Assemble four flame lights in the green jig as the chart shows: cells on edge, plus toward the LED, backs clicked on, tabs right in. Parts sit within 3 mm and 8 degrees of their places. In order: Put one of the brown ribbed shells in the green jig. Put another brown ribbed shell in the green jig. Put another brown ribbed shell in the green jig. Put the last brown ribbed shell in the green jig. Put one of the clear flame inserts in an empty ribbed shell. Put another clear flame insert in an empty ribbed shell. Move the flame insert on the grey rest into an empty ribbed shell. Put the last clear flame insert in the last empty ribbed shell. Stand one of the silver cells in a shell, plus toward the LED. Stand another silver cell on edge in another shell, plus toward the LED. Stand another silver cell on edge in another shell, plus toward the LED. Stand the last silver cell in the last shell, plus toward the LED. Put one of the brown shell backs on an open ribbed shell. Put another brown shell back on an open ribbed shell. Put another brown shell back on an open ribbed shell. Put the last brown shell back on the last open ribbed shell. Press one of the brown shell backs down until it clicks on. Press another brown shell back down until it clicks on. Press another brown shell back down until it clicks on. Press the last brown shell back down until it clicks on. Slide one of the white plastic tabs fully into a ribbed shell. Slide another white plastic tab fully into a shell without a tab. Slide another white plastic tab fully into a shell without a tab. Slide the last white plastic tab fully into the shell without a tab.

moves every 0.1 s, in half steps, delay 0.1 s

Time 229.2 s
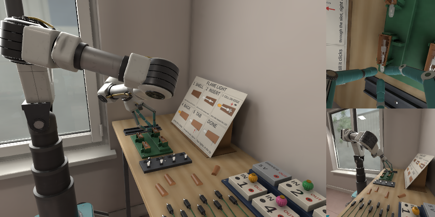C519 R481608502548583529413548506016t500486699i513507699m487507699e491528405

hold
hold
hold
R494490499
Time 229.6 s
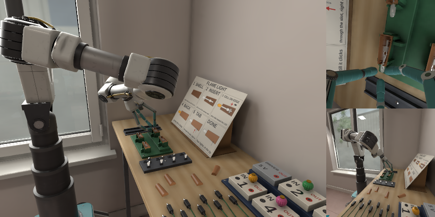C519 R481608502548583529413548506016t500486699i513507699m487507699e491528405

R492482499
R492468499
R494462499
R496470501
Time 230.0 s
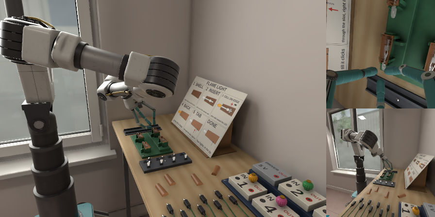C519 R480605502548583529413548506016t500486699i513507699m487507699e492527405

hold
hold
hold
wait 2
R505478489501506504500
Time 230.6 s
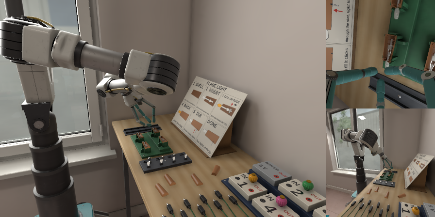C519 R480602502548583529413548506016t500486699i513507699m487507699e492525405

R515460474502516512500
R530456448503530520500
R541470430502540528500
R539482430501540526500e493472418
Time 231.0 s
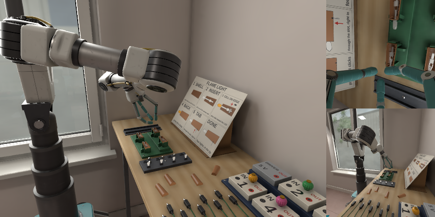C519 R483597496544586524411541517016t500486699i513507699m487507699e492522400

R533490443501534522500
R518494467500522512500
hold
R500498498
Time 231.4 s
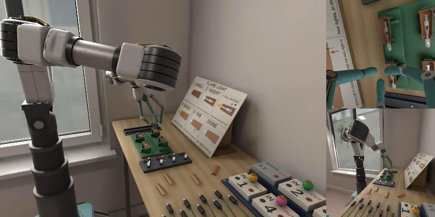C519 R488596486537591518411530534016t500486699i513507699m487507699e491518388

hold
hold
Rt500496501i503502501m497502501
Rt500476506i520511506m480511506
Rt500456506i541524506m459524506
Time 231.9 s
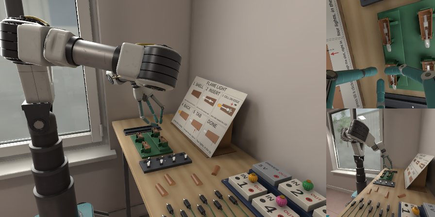C519 R489596486537591517411530534018t500485699i513508699m487508699e491518388

Rt500445502i549528501m451528501
Rt500449496i547527495m453527495
Rt500466494i530517494m470517494
Rt500483496
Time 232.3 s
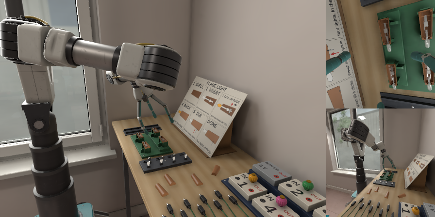C519 R489596486537591517411530534147t500421704i569540703m431540703e491518388

Rt500494498
hold
R501498494500504502500t500505500i496497500m504498500
R510498483499510506500t500511500i491495500m509495500
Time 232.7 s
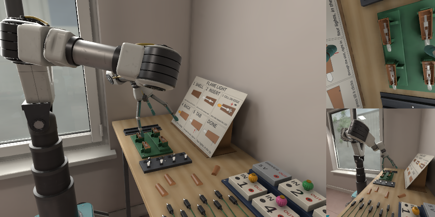C519 R489596486537591517411530534175t500404700i583548700m417548700e491518388

R515498474499518510500t500511500i490494500m510494500
R520496467500522512500t500511500i491495500m509495500
R520496465500522512500t500511500i490495500m509495500
R520496465499522510500t500511500i491495500m509495500
